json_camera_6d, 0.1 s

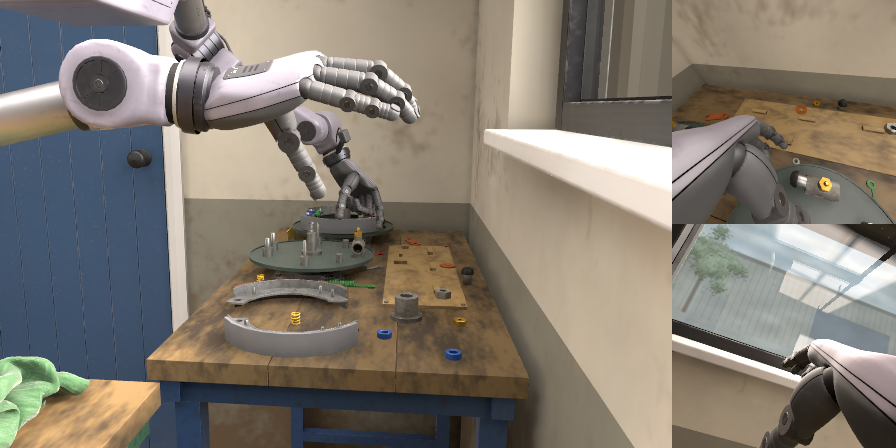R 21 -71 568, 72 62 31, 69 -62 -37, 96, tips 15 -12 123, 26 105 124, 5 106 125, -16 106 122, -40 102 103. L 51 -10 1355, -7 94 -32, -84 -23 -49, 56, tips 15 2 124, 25 -95 126, 5 -43 74, -11 -40 66, -27 -38 59. Base. Camera 346, 0 -98 -19
{"right": {"position": [0.021, -0.071, 0.568], "rotation": [0.040, -0.479, 0.877, 0.690, -0.621, -0.370], "gripper": 0.096, "thumb": [0.015, -0.012, 0.123], "index": [0.026, 0.105, 0.124], "middle": [0.005, 0.106, 0.125], "ring": [-0.016, 0.106, 0.122], "little": [-0.040, 0.102, 0.103]}, "left": {"position": [0.051, -0.010, 1.355], "rotation": [0.535, -0.237, -0.811, -0.841, -0.234, -0.487], "gripper": 0.056, "thumb": [0.015, 0.002, 0.124], "index": [0.025, -0.095, 0.126], "middle": [0.005, -0.043, 0.074], "ring": [-0.011, -0.040, 0.066], "little": [-0.027, -0.038, 0.059]}, "base": [0.000, 0.000, 0.000]}

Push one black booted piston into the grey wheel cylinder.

{"right": {"position": [0.021, -0.072, 0.568], "rotation": [0.041, -0.478, 0.877, 0.690, -0.621, -0.371], "gripper": 0.096, "thumb": [0.015, -0.012, 0.123], "index": [0.026, 0.105, 0.124], "middle": [0.005, 0.106, 0.125], "ring": [-0.016, 0.106, 0.122], "little": [-0.040, 0.102, 0.103]}, "left": {"position": [0.051, -0.018, 1.344], "rotation": [0.701, -0.157, -0.696, -0.713, -0.166, -0.681], "gripper": 0.056, "thumb": [0.015, 0.002, 0.124], "index": [0.025, -0.095, 0.126], "middle": [0.005, -0.043, 0.073], "ring": [-0.012, -0.040, 0.066], "little": [-0.028, -0.039, 0.059]}, "base": [0.000, 0.000, 0.000]}
